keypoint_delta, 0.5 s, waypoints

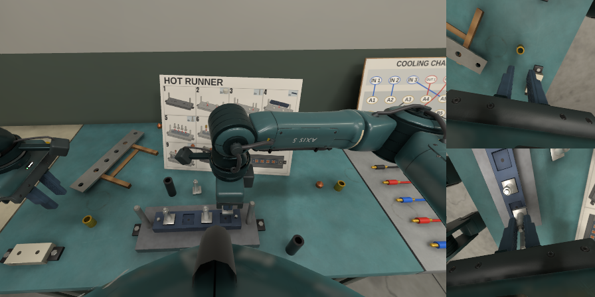R 11 385 213, 0 100 1, -1 -1 100, 13. L -364 362 209, 0 100 0, 4 0 -100, 23. Base. Camera 509, 0 71 70, 100 0 0

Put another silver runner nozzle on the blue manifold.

R495513493501499512500499486 L500500500 B500500500
